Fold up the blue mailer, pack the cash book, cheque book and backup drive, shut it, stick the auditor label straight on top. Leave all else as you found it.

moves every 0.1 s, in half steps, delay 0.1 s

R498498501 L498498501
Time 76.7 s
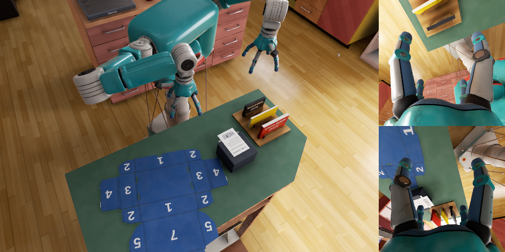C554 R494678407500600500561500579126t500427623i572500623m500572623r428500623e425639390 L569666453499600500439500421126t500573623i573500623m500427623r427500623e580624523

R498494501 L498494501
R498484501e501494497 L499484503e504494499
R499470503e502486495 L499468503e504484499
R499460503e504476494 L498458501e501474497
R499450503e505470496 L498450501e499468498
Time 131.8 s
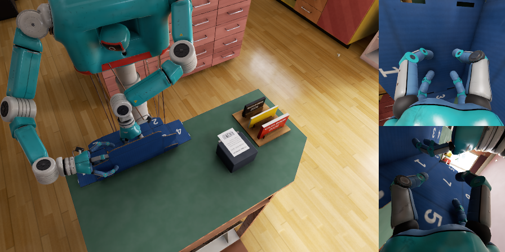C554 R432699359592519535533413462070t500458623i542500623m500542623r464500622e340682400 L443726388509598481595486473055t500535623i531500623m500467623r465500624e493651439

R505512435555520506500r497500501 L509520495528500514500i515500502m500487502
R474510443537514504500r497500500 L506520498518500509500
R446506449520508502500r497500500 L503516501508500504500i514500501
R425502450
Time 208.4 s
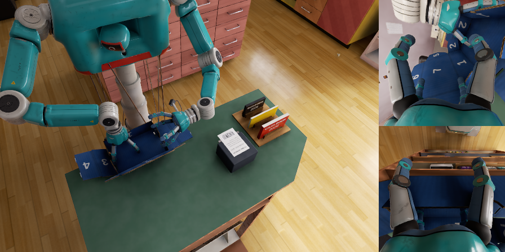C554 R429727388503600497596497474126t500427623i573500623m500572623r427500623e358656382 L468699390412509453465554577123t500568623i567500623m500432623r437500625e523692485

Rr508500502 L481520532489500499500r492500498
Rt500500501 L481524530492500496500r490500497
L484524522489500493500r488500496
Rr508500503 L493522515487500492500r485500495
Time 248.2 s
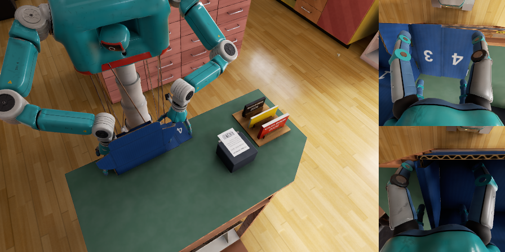C554 R424725373494600495596505472121t500433623i568500623m500568623r433500624e357655381 L483720410481598491524513596126t500573624i574500623m500427623r427500623e536672473

hold
hold
hold
L501494508492494503500t500491500i491500500m500509500r509500500
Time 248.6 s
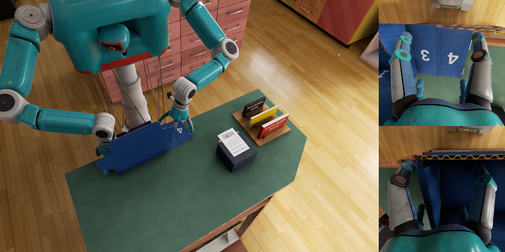C554 R424725373494600495596505472121t500433623i568500623m500568623r433500624e357655381 L484720411481598491524513596126t500573624i573500623m500427623r427500623e537672473

L501488516483490506500t500488500i488500500m500513500r512500500
L502488523479488505500t500490499i489500499m500512500r511500499
L501488521479488505500t500492499i490500499m500511499r510500499
Rm500501499 L500488519479488507500t500494500i489500500m500512500r511500500
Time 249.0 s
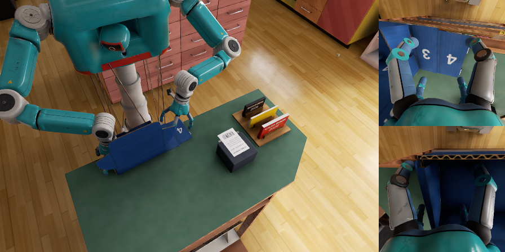C554 R424725373494600495596505472121t500433623i568500623m500568623r433500624e357655381 L484718414479595478516525595107t500561623i560500623m500441623r440500623e540674480

L501488521479488507500t500495500i488500500m500511500r512500500
L501488521479488505500t500494500i494500500m500506500r505500500
Ri498500501 L499488522479488505500t500493500i495500500m500504500r505500500
L499492522481488507500t500492500
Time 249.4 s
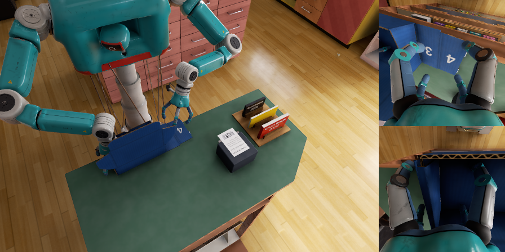C554 R424725373494600496596505472122t500433623i568500623m500568623r433500624e357655381 L484715418478589461506541591089t500553623i549500623m500451623r450500623e543678491

L501496521481488507500t500496500i486500499m500514499r514500499
L500500519479488505500t500501500i499500500m500501500r501500500
L500502519479486505500t500499500i496500500m500503500r504500500
Rm500500501 L501502521479486505500i505500500m500494500r495500500
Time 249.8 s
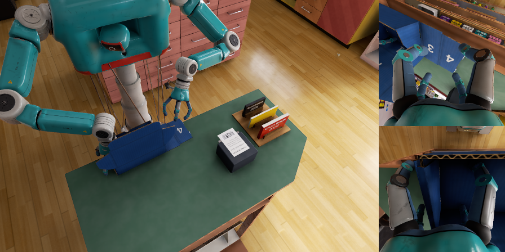C554 R424725373494600496596505472122t500433623i568500623m500568623r433500624e357655381 L484715422478581446495554584078t500549624i543500623m500458623r457500623e543682503

L501502521479488505500m500496500
L499504522479488507500
L499502522479488507500
L499502522479488505500
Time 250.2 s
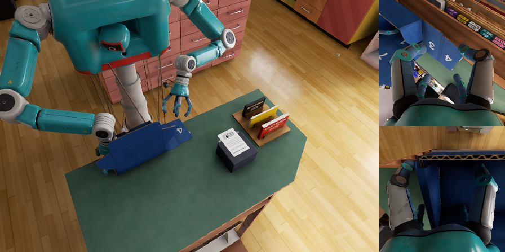C554 R424725373494600495596505472122t500433623i568500623m500568623r433500624e357655381 L484715427481571432485566573080t500547623i546500623m500454623r454500623e540687516

L500508517480490505500
L498536507489494504500e474516541
L497558497e477514519
L498544494e485510505
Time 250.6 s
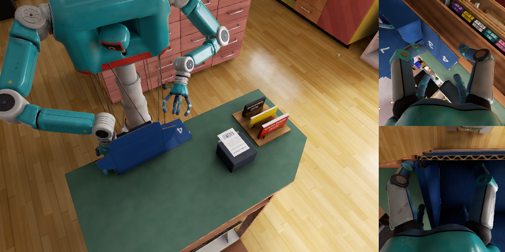C554 R424725374494600495596505472122t500433623i568500623m500568623r433500624e357655381 L483720429483562423478573564081t500547623i546500623m500454623r453500623e535691528

Le494504502
Rm500500499
hold
L504500492
L517502462500498500500
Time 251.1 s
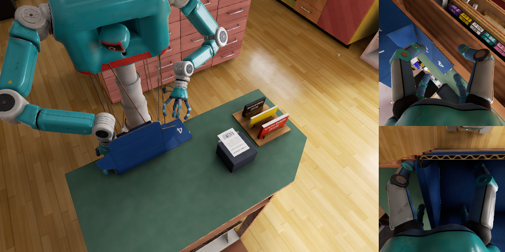C554 R424725373494600495596505472122t500433623i568500623m500568623r433500624e357655381 L483724429483562423478573564081t500547623i546500623m500454623r453500623e533692529

L528498435
Rm500499501 L525480449500498500500
L509460478502500499500e520486466
L495448485516502497500e525480438
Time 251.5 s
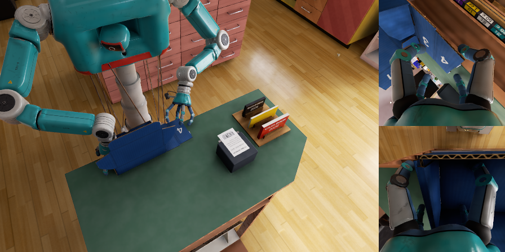C554 R424725373494600496596505472122t500433623i568500623m500568623r433500624e357655381 L487723419484562423478574564081t500547623i546500623m500454623r453500623e535691521

L485442476532504493500e523472395
L472444463544512491500e515462361
L462448456549524496500t500498499
L451454456546532499500
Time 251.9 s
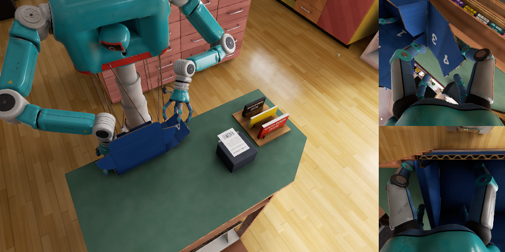C554 R424725374494600495596505472121t500433623i568500623m500568623r433500624e357655381 L484712415484577438484560578082t500549623i546500623m500454623r453500623e539686501

L444460456539536503500t500497499
L438466456530538513500t500497500
L436472455518534521500
L432480458504526524500
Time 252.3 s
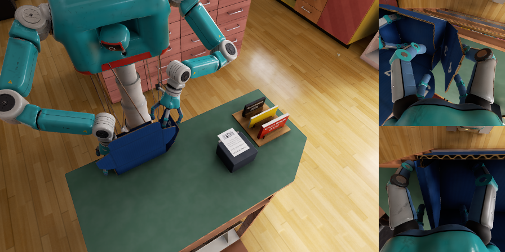C554 R424725373494600495596505472121t500433623i568500623m500568623r433500624e357655381 L472704407469590469506535594081t500547622i546500623m500454623r453500623e535675475

L442486467493518522500
L501488502488508521500t500499501
L564490537488502521500
L602498562486500522500
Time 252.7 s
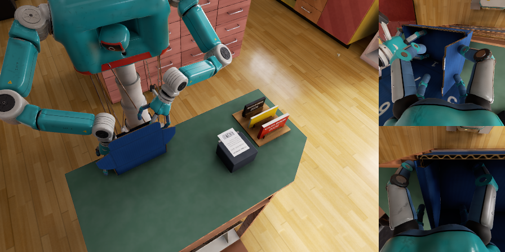C554 R424725373494600496596504472122t500433623i568500623m500568623r433500624e357655381 L462700401451583473513538592079t500546623i546500623m500454623r453500623e531676471

L609508570488500519500
L600526573490500514500t500501500
L583536569495500510500
L549526544498500505500
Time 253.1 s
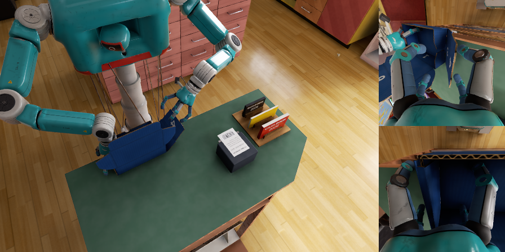C554 R424725373494600495596505472122t500433623i568500623m500568623r433500624e357655381 L484702415440573466508547588079t500545624i546500623m500454623r453500623e545679498

hold
hold
hold
L542500506500502500500
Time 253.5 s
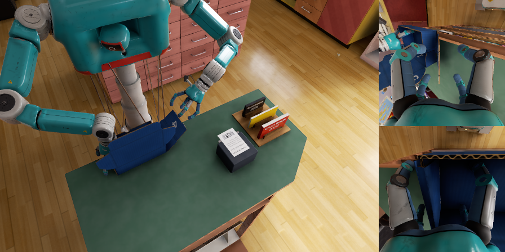C554 R424725373494600495596505472122t500433623i568500623m500568623r433500624e357655381 L490705421439571465506549587080t500546623i546500623m500454623r453500623e547679507

Ri497500502 L578502511500504500500
L569522497
L536546477
L515556469502500499500
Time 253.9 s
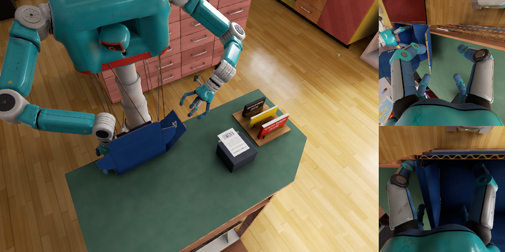C554 R424725374494600495596505472122t500433623i568500623m500568623r433500624e357655381 L501707422438571466508549587080t500546623i546500623m500454623r453500623e549676510

L506552475503500497500
L496538482
L485524486
Rm500499501 L481508488497500503500
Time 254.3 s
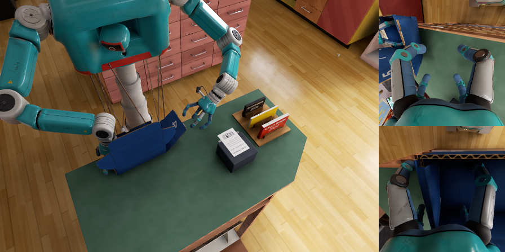C554 R424725373494600496596505472122t500433623i568500623m500568623r433500624e357655381 L503718417439572467509547588080t500546623i546500623m500454623r453500623e546680505

L479498488495500510500
L479488488491498516500
L478482486489498518500
Rm500499500 L478478484491500516500
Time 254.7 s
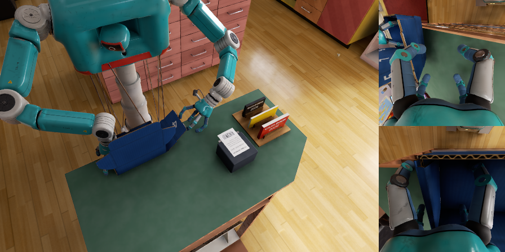C554 R424725373494600495596505472122t500433623i568500623m500568624r433500624e357655381 L498719414434566464505551586080t500546623i546500623m500454623r453500623e543683504

L478478484494500513500
L478476484498500505500
L478478486501500497500
L487486492502500495500
